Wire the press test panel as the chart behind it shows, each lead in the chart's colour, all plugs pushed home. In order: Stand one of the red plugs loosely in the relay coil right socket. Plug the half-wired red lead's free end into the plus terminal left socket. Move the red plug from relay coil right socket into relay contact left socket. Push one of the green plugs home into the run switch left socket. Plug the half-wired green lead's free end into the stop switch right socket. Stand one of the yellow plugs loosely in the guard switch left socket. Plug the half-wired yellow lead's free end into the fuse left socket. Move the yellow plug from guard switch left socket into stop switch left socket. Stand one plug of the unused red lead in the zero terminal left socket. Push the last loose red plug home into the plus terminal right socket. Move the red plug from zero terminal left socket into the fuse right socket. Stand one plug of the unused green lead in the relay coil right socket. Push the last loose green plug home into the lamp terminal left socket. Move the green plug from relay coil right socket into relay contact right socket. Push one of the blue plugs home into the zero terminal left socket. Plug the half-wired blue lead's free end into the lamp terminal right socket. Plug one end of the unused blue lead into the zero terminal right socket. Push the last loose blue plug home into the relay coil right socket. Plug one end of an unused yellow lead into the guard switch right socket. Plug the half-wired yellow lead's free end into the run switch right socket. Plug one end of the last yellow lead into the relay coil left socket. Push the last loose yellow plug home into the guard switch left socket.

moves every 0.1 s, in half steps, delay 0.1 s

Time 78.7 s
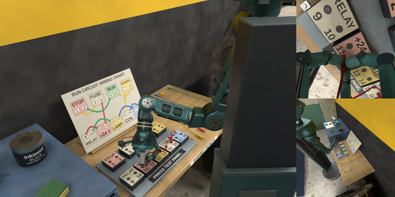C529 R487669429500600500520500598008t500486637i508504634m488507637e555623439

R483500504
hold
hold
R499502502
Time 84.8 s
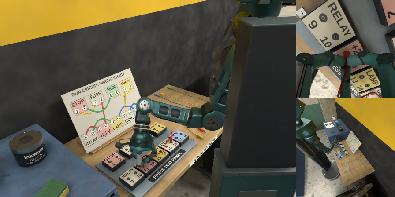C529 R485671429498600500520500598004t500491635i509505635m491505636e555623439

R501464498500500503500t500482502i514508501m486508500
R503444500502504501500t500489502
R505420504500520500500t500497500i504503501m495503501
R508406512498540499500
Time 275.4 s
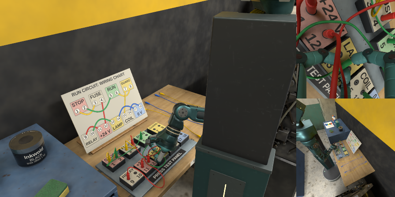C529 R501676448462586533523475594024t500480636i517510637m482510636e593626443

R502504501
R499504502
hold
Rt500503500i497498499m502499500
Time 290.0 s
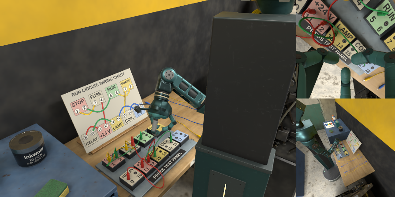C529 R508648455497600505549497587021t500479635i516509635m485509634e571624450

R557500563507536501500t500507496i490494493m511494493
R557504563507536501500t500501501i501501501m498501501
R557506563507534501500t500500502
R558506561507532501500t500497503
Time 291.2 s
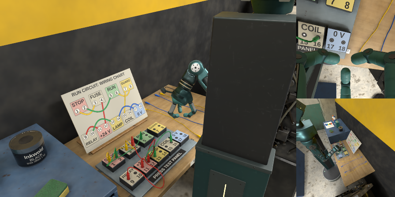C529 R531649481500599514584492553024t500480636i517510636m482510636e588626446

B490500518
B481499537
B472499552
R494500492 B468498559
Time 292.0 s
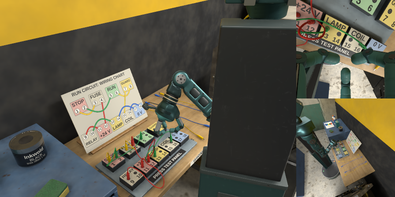C529 R510649448497599514568492573024t500480636i517510636m482510636e574626429

R503500508
R503500508
hold
hold
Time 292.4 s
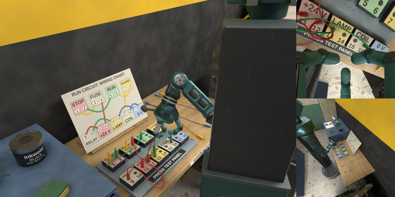C529 R510649449496599513567492573024t500480636i517510636m482510636e574626429

hold
hold
hold
hold
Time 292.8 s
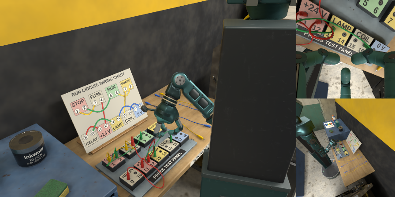C529 R510649448496599514568492573024t500480636i517510636m482510636e574626429

R508498519498512501500t500496500i504502500m497502500
R516496536496526501500t500495500i505503500m496503500
R520494545494542502500
R522494551494558502500
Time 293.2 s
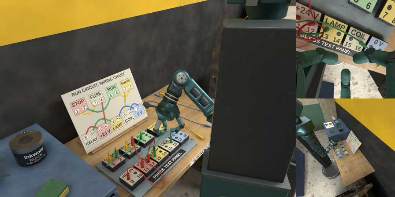C529 R513648455498599511580495560033t500475636i521512636m479512636e575626429

R523496553491564501500
R523502553491564501500
R519518543492566503500
R514534530492564503500
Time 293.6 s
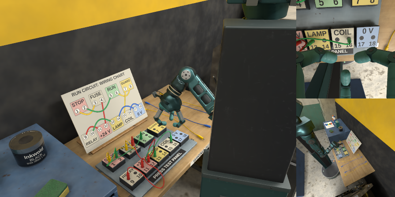C529 R518649465500600504599499514034t500475636i522513636m478513636e577626428

R509538516494556502500
R503536505496546501500
R500522500498526501500
hold
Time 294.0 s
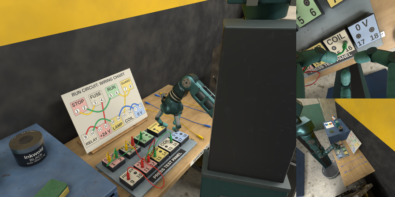C529 R519656467500600500598500481034t500475636i522513636m478513636e581626424

hold
hold
R499524498
R499548498
R499560498
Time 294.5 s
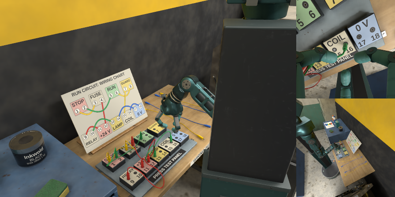C529 R519660467500600500598500481034t500475636i522513636m478513636e583626423

R499562498t500504500i498499500m502499500
R499554498t500506500i496498500m504498500
R499538498m504498500
R499522498t500504500i496498500m504498500
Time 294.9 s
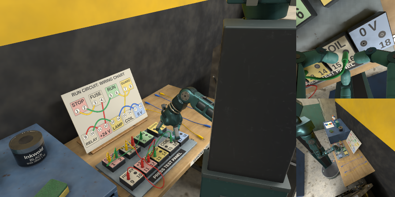C529 R518672467500600500598500481028t500479636i520511636m481511636e585625421

Rt500503500i496498500m504498500
R500502500t500501499i496498498m504498498
Rt500509494i487492491m513492491
Rt500503500i497498500m503498500
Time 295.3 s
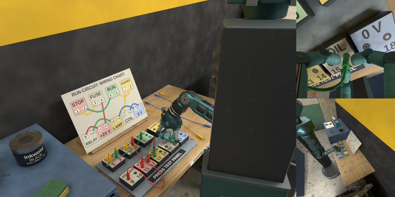C529 R518674467500600500598500481018t500483636i515509635m485508635e585625421

Rt500502502i499499503m501499503
Rt500501499i497498499m503498499
Rt500511491i484491486m515491486
Rt500518483i476486473m524486473
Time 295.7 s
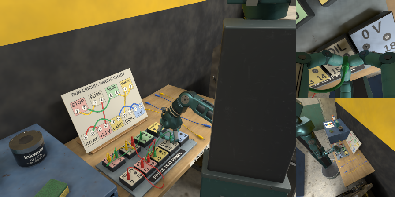C529 R518674467500600500598500481009t500486635i511506635m490506635e585625420

Rt500518484i475486473m524486473
R497496500t500518485
R497490500m524486474
R497486500m524486473
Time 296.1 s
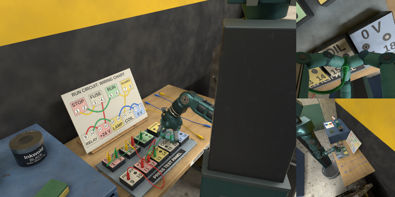C529 R518674467500600500598500481007t500488634i511506634m490506634e585625420

R498482501i475486472
R500482500
R500480500
R500484500
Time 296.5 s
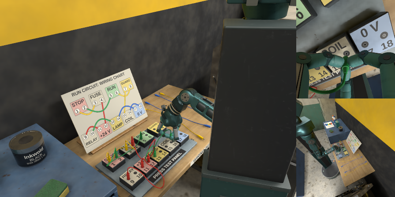C529 R518670467500600500598500481007t500488634i511506634m490506634e585625421

R500492500
hold
hold
R500476500
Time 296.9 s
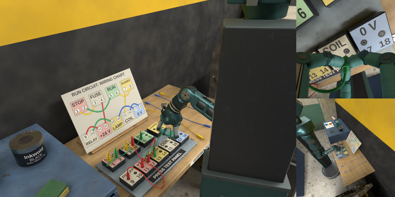C529 R518669467500600500598500481007t500488634i511506634m490506634e584625421

R500448500
R494424499500494500500
R482414496499488498500
R452424488499484498500
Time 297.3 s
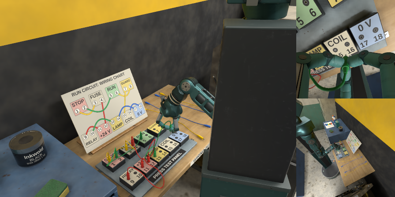C529 R517654466500600500599500485007t500488634i511506634m490506634e579626426

R421446478499484498500
R403470471500482500500
R400486463500482500500t500517486i475486471
R407492448500482500500
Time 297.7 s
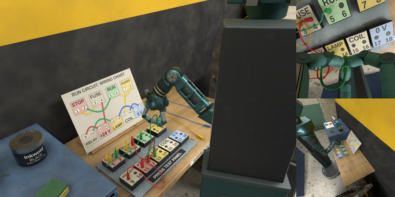C529 R497646460501600501600499499007t500488634i511506634m490506634e564624434

R413494437498482501500
R421496426498482501500
R429500418500482503500
R446506411500484503500
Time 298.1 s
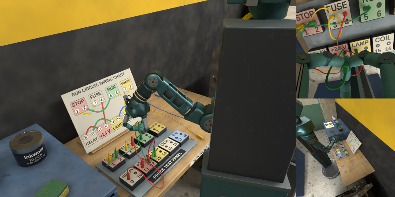C529 R481645446501600500599499511007t500488634i511506634m490506634e554622434

R464514405500484500500
R490530407500482500500
R514550416498482501500
R519574447498484501500
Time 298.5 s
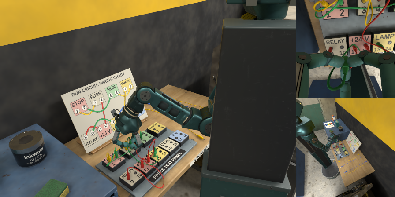C529 R477652424501600501597499525007t500488634i511506634m490506634e553622427

R510586476498486501500
R503576493
R500558500
R501530502
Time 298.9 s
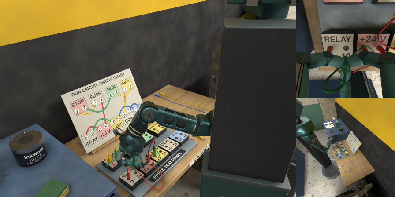C529 R478668421501600500595499531007t500488634i511506634m490506634e559624427

hold
hold
R500500500t500521483i473484471m527485471
hold
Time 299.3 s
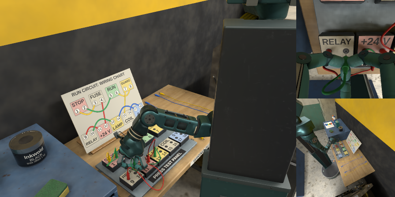C529 R478669421501600500595499531007t500488634i511506635m490506634e559624427

R498502501
R497508502t500522482i472484469m528484469
R496516505
R500516503t500522481i471483467m528484468
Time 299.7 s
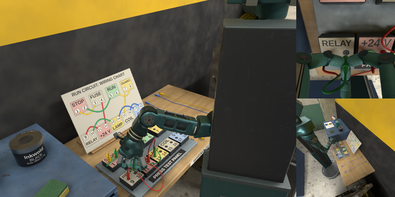C529 R477671421501600500595499531007t500488635i511506636m490506636e559624427

R503512498t500520483i474485472m526485472
R502508496t500517487i477487477m523487478
R503510498t500519485i475486474m525486475
R503514498t500521483i473484471m527485471
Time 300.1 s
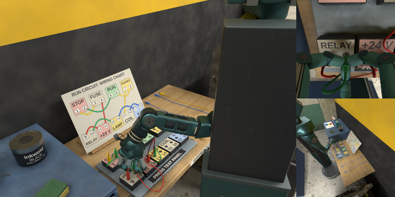C529 R478672421500600500595500531007t500488635i511506636m490505636e559624427

R503518498t500523480i471483467m528484467
hold
hold
R503516498
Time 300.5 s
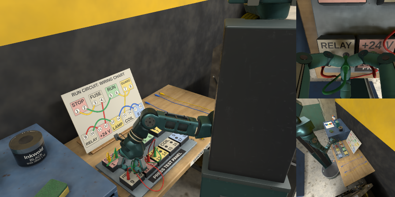C529 R478672421499600500595501531007t500488635i511506636m490506636e560624427

R505516497
R507516495
R508518494
R507520495
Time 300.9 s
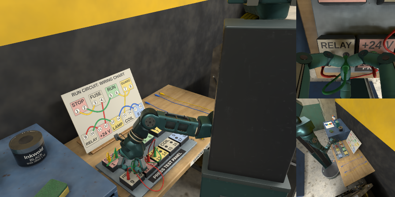C529 R478672421499600501595501531007t500488635i511506636m490506636e560624427

R507522495
hold
hold
hold
